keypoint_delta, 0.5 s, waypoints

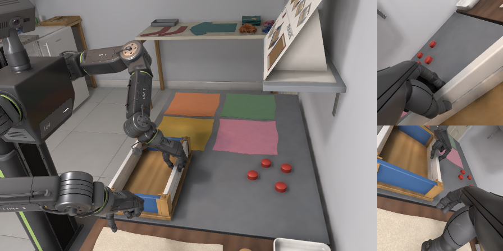R -202 586 521, 0 100 0, 68 0 74, 58, tips 12 4 105, 20 74 106, 6 74 105, -8 34 55, -18 33 50. L -86 645 787, 10 99 5, -99 9 14, 10, tips 13 -27 105, 21 -49 106, 6 -51 106, -8 -36 47, -18 -35 43. Base. Camera 713, -4 52 85, 100 7 0

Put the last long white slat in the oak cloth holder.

R500501500503500503497500496t500501500i500499500m499499500l500500500 L500503502482501498511499494t500509500i500488499m500490499r500500502l500500502
